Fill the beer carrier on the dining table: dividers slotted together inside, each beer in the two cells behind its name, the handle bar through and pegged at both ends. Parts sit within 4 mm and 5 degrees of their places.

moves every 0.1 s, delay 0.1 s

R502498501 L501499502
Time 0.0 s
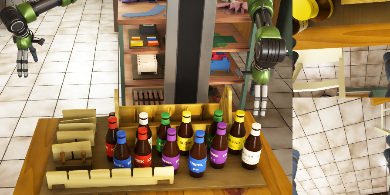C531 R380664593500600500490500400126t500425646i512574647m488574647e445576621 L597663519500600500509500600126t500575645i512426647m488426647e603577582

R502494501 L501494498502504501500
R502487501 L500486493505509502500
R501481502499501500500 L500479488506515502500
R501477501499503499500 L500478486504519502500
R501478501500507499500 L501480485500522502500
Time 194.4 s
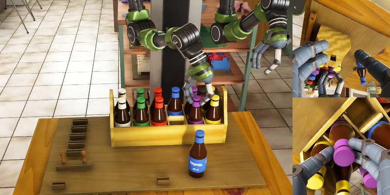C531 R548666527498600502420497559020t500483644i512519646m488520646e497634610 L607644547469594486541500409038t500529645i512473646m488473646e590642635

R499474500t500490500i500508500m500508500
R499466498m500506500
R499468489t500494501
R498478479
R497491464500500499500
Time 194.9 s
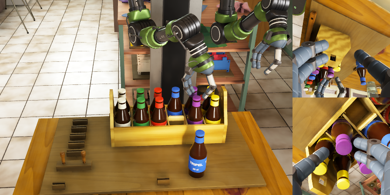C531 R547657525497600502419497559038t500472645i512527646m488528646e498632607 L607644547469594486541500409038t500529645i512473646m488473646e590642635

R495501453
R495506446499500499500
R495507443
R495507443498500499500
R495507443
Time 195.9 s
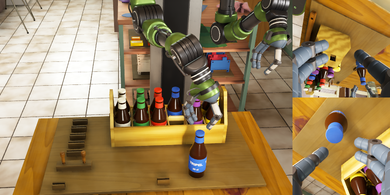C531 R544660481499600501419499559039t500472645i512528646m488528646e503605574 L607644547469594486541500409038t500529645i512473646m488473646e589642635

hold
hold
R499499501
hold
R499502501t500504500i500497500m500497500
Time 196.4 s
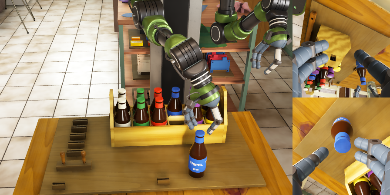C531 R544660477499600500419500559039t500472645i512528646m488528646e504601570 L607644547469594486541500409038t500529645i512473646m488473646e589642635

R499513501t500505500i500496500m500496500
R499524501500501499500t500505500m500496500
R499523501t500505500i500496501m500496501
R499515501t500505500i500496501m500496501
Rt500505500i500496500m500495500
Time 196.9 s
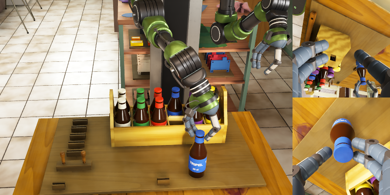C531 R544668477500600500420500560028t500478645i512523647m488523647e504600570 L607644547469594486541500409038t500529645i512473646m488473646e589642635

R499501502t500505500i500495500m500494500
Rt500505500i500495500m500494500
Rt500501500i500495500m500499500
Rt500505498i500496499m500495498
Rt500514494i500491496m500489495
Rt500520491i500486494m500484494
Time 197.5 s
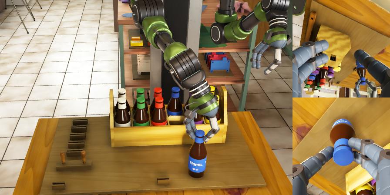C531 R544668477500600500420500560020t500482646i512519647m488520647e504600570 L607644547469594486541500409038t500529645i512473646m488473646e589642635

R499497502t500516493i500489495m500487495
R499490502t500515494i500489496
R499481502
R498469505t500516493i500487496m500486495
R496463511t500519491i500486494m500484494
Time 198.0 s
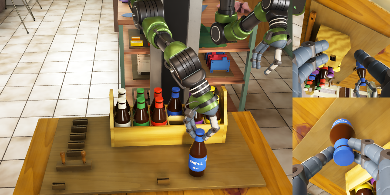C531 R544667477500600500420500560018t500484645i512518646m488519646e503601570 L607644547469594486541500409038t500529645i512473646m488473646e589642635

R493461525500500501500t500521490i500484494m500482493
R490465538
R487469548501500501500t500520491
R485472553
R484473554501500501500
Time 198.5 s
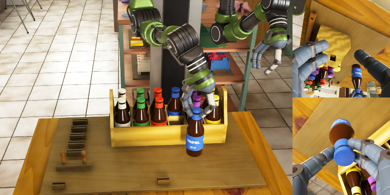C531 R541652488500600500420500560017t500485644i512518646m488519646e501613580 L607644547469594486541500409038t500529645i512473646m488473646e589642635

R485473555
R485473554502500501500
R485474554
R486477550
R488482544501500501500
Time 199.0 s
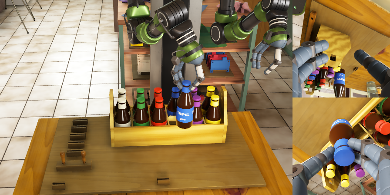C531 R535641512499600501420499560017t500485644i512518646m488519646e497626594 L607644547469594486541500409038t500529645i512473646m488473646e589642635

R490495534
R493508523
R496516513501499501500
R498518506
R499512502
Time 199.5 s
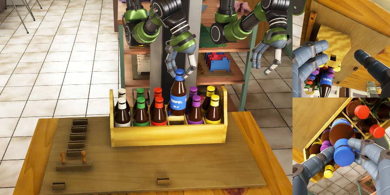C531 R531640526498600501420497560017t500485644i512518646m488519646e494631603 L607644547469594486541500409038t500529645i512473646m488473646e590642635

R500506501501500500500
hold
hold
hold
R499502501
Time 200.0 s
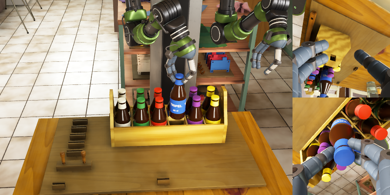C531 R531644526497600502420496559017t500485644i512518646m488519646e494632605 L607644547469594486541500409038t500529645i512473646m488473646e589642635

R499507501500500499500
R498511501
R499514501
R499521501
R499529501
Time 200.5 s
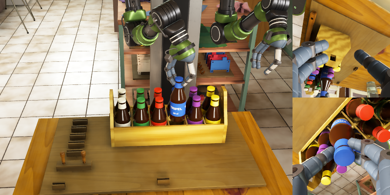C531 R531647526498600503420497559017t500485644i512518646m488519646e493633606 L607644547469594486541500409038t500529645i512473646m488473646e589642635

R499535501
R499536501
R499531501
R500524501
R500517501
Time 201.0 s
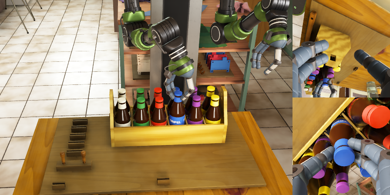C531 R531662526498600503420497559017t500485644i512518646m488519646e491635611 L607644547469594486541500409038t500529645i512473646m488473646e590642635

R500512502
R499506502
R499504502
Rt500519491i500483493
hold
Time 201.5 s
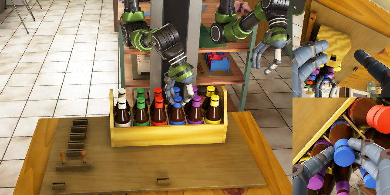C531 R531667526498600502420497559017t500485644i512518646m488519646e491636613 L607643547469594486541500409038t500529645i512473646m488473646e589642635

hold
R499504502t500510496i500491497m500491497 L493504504505505499500t500499500
Rt500500501i500500501m500499500 L486511509510509499500t500495499i500503500m500503500
Rt500499500i500501500m500501500 L475520516514513497500t500499500i500500501m500500501
R499502502t500497500i500502500m500502500 L466528523515515496500t500496499i500503500m500503500
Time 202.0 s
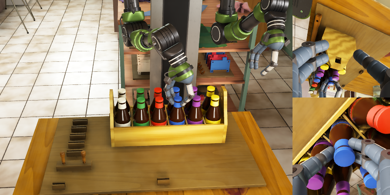C531 R531667525498600502420497559019t500484645i512519647m488520646e491636613 L604646549469595495535506407035t500526645i512474646m488474646e590642634

R499495502t500496500i500503500m500503500 L460534527513515494500t500499500i500502500m500502500
R499484502500501500500t500496500i500504500m500504500 L457537529510514493500t500498500
R496469503500505499500i500504500 L459542529504513492500t500501501i500500501m500500501
R490459506501509499500t500497500i500502500m500501500 L463546528499512491500t500498500i500502500m500502500
R477460513501514498500t500497500 L470550524494510491500t500500501i500501500m500501500
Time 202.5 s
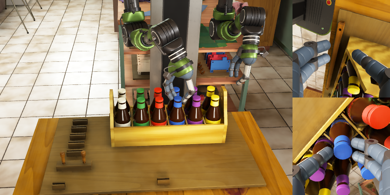C531 R530660526499600503421497562028t500479645i512524646m488524646e491636612 L587662560480597515516518403032t500525645i512476647m488476647e588642645

R464467519502516498500t500497501 L477550518491509491500
R453481525502517498500 L486543512488507493500t500501500
R446492527502516498500 L492532507487505495500
R444501529501515498500t500499500 L497518504i500499500m500499500
R443506529501514498500 L498507502495501499500
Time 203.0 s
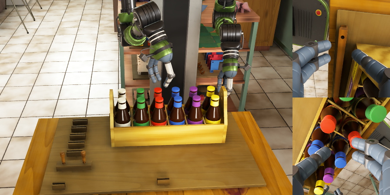C531 R513650535503600504438498579031t500475645i512524646m488524646e486638617 L580681566493600502506503400031t500525645i512477647m488477647e593637666

R443508529501514499500 L500501501498500500500
R443509529501514499500 L500500500
R444509529501514499500
R444510530501514498500
R445515529501515498500
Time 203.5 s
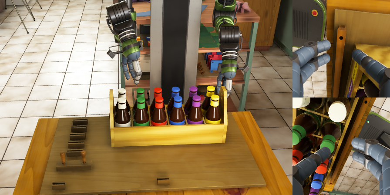C531 R488654547507600504457499590032t500475645i512524646m488524646e479641633 L580682566493600500506500400032t500525645i512476647m488476647e594636669

R448522528501516498500
R455532524500517499500
R463542520500517498500
R474550514500516498500
R483551510500515499500
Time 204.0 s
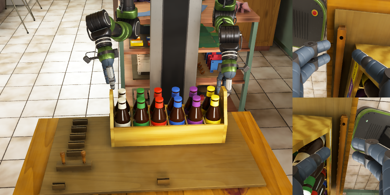C531 R467667558513599503480500598032t500475645i512524646m488524646e481642649 L580682566493600500506500400032t500525645i512476647m488476647e594636669

R492543505500511500500
R497532503500508500500
R499518501
hold
hold
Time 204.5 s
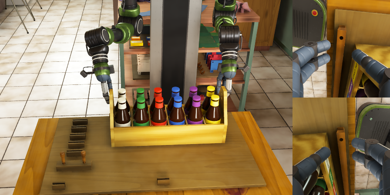C531 R464682559514599501494500600032t500475645i512524646m488524646e484641656 L580682566493600500506500400032t500525645i512476647m488476647e594636669

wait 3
R501499500
hold
R501499500
hold
hold
R501502501 L500502501
R500509501e500508501 L500509501e500508501
R500518501e500517501 L500518501e500517501
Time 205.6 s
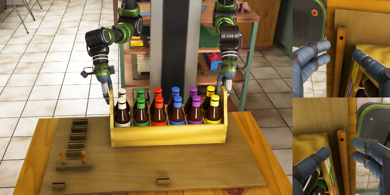C531 R464683559514599501494500600032t500475645i512524646m488524646e484641656 L580683566493600500506500400032t500525645i512476647m488476647e594636669

R500525500e500524500 L500525501e500524501
R500527500e500526500 L500527501e500526500
R500525500e500526500 L500525500e500526500
R500517501e500521500 L500517500e500521500
hold
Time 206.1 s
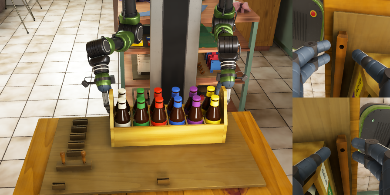C531 R464694559514599501494500600032t500475645i512524646m488524646e484650656 L580694566493600500506500400032t500525645i512476647m488476647e594645669

hold
hold
hold
L501510501t500495500i500505500m500505500
L501519501
L501523501t500495500i500505500m500505500
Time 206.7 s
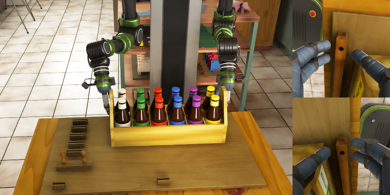C531 R464694559514599501494500600032t500475645i512524646m488524646e484653656 L580695566493600500506500400030t500524645i512477647m488477647e594648669

L500520501t500495500i500505500m500505500
L500513501t500495500i500505500m500505500
Lt500495500i500505500m500505500
Lt500501500i500501500m500502500
Lt500497499i500503499m500503499
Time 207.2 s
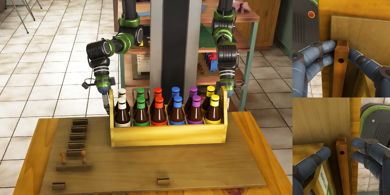C531 R464695559514599501494500600032t500475645i512524646m488524646e484653656 L580703566493600500506500400016t500517646i512483647m488484647e594647670

L496501500t500493497i500505498m500505498
L492501500
L489501500
R500500500 L489500500
L492500500
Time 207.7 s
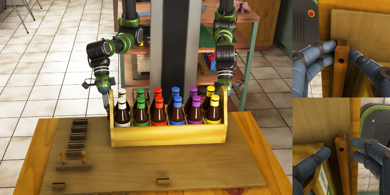C531 R464695559514599501494500600032t500475645i512524646m488524646e484653656 L578703566493600500506500400015t500517645i512484647m488484647e595648669

Li500505498
hold
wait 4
L501501501
hold
hold
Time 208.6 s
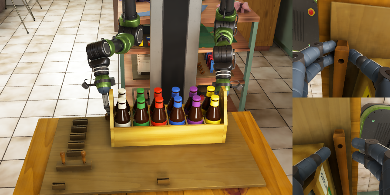C531 R464695559514599501494500600032t500475645i512524646m488524646e484653656 L576703566493600500506500400015t500517645i512484646m488484646e597648668

hold
R501509499t500505500i500496500m500495500
R501518498 L500501500
R501523499i500496500
R501521500500499500500t500505500i500496500m500495500
R500513500i500496500
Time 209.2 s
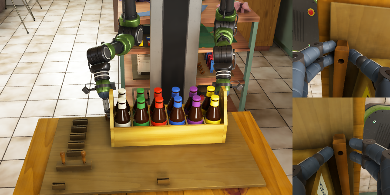C531 R464701559514599501494500600023t500480645i512520646m488519646e484653656 L576703566493600500506500400015t500517645i512484646m488484646e596648668

R500506500t500505500i500496500m500495500
Rt500499500i500496500m500498500
R500499501t500501500i500501500m500499500 L500499501
R500492502t500509497i500495498m500494498 L500492501
R499482502t500518493i500489496m500488496 L500482501
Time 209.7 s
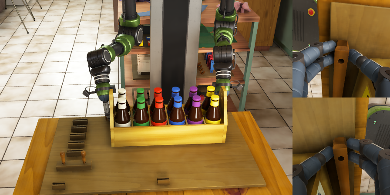C531 R465703558514599501493500600018t500482646i512517646m488516647e484653657 L576703566493600500506500400015t500517645i512484646m488484647e596648668

R499467502500501500500t500522489i500483493m500483493 L499467500
R497455503501501500500t500520490 L498455501501500500500
R493446503i500483493m500482492 L493446500502501500500
R487442503502500500500t500519491m500481492 L487443500
R475445501502500500500 L476445498502501500500
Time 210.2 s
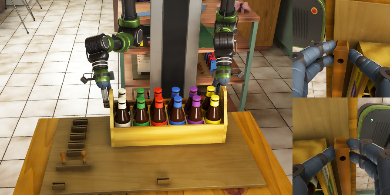C531 R463686559514599502494499600014t500485644i512516646m488516646e483654655 L574686566493600501505501400015t500516645i512484646m488484647e597649666

R464451499502500500500 L464451498
R453460497 L453460496502500500500
R446467495 L446468494
R442473493 L442474492
R440477491 L441477491
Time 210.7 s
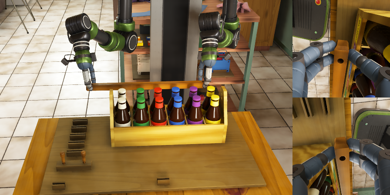C531 R445667558514599504494497600014t500485644i512516646m488516646e477654639 L557667564493600503505503400015t500516645i512484646m488484647e596653648

R440480490 L440480490
R440483489 L440483488
R440485487 L440485486
R440486485 L440487485
R440486485 L440488484
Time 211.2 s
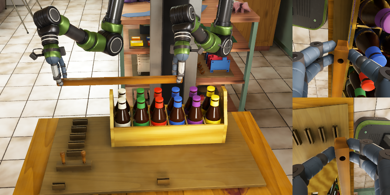C531 R418660553514599504494497600014t500485644i512516646m488516646e461650624 L530659559493600503505503400015t500516645i512484646m488484647e583654628

R440486485 L440488484i500505499m500506498
R440487484 L441488483
R441488483 L441489483
R441490482 L442491481
R442491481 L442493479
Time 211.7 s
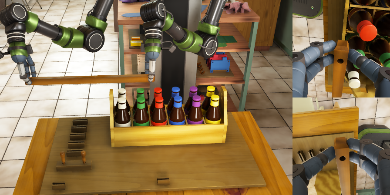C531 R392655545514599504494497600014t500485644i512516646m488516646e442640612 L503655551494600503505504400015t500516645i512484647m488484647e563648613

R442492479 L442494477
R443494477 L443496475
R443495475 L443497474
R444497475 L445499473
R450501476 L451502474
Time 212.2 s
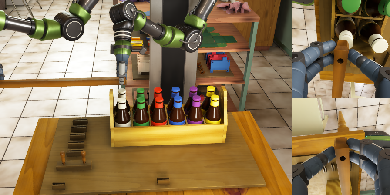C531 R365653535515599504494496600014t500485644i512516646m488516646e424623602 L477653541494600504505504400015t500516645i512484647m488484647e545636603

R456505478 L457506476
R468513483 L468516481
R480523487 L481526485
R492529493 L493531490
R500527496t500518492i500482493 L500529493
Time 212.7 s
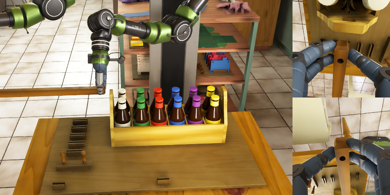C531 R349659526515599504494497600014t500485644i512516646m488516646e410598593 L460659532494600503505504400015t500516645i512484647m488484647e533624596

R504518500e490465491 L504522496
R504509502500501501500e494476494 L505514498
L504506500
R503498503
hold
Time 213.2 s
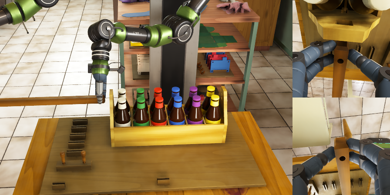C531 R349666525514599504494496600014t500485644i512516646m488516646e407585590 L460666531493600503505503400015t500516645i512484647m488484647e534625596

hold
R504496503e504520503 L505499500
R507495503500500501500 L507498500
R513496505 L510498500
R517496505 L512499500
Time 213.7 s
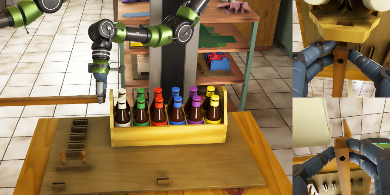C531 R349666524513599504494496600014t500485644i512516646m488516646e409591591 L461665531493600503505503400015t500516645i512484647m488484647e534625596

R519497505 L510500500
R519498503
R523499503 L501499500500501501500
R526500503
R522500503
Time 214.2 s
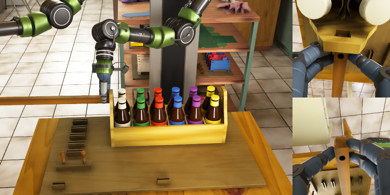C531 R356665526512599504495497600014t500485644i512516646m488516646e416608594 L464665531493600503504504400015t500516645i512484647m488484647e536627596

R515500502 L500499500500500501500
hold
hold
hold
R516500501 Lt500496499m500505498
R526500501 L498498500t500499500i500502500m500502500
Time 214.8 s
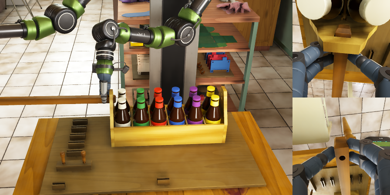C531 R359665526512599504495496600014t500485644i512516646m488516646e419613596 L464665531493600504504504400015t500516645i512484647m488484647e536627596

R539500502m500481491 L499497500t500501500i500499500m500499500
R546500503 L499496500t500502500i500498500m500498500
R550500504 L500490500t500503500i500497500m500497500
R550499505 L501481501t500504500i500496500m500496500
R550499504 L503470501500499500500t500512500i500488499m500488499
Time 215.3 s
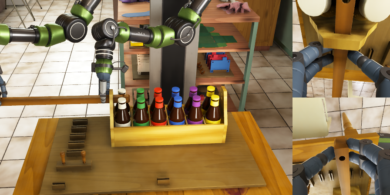C531 R373665526513599504494496600014t500485644i512516646m488515646e429625599 L463664531493600504504504400020t500519645i512481647m488482647e536627596

R549499504 L507464502t500519500i500481499m500481499
R549499503 L518468502500498500500m500484500
R548499504 L531477503499498500500i500491500
R549499504 L546488504499498500500
R549499504 L557495506499498500500m500499500
